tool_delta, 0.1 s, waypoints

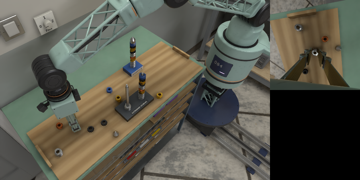R -261 815 424, 0 100 0, -44 0 90, 28. Camera 858, 0 80 60, 100 0 0

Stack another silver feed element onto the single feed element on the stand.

R424493399499500488493
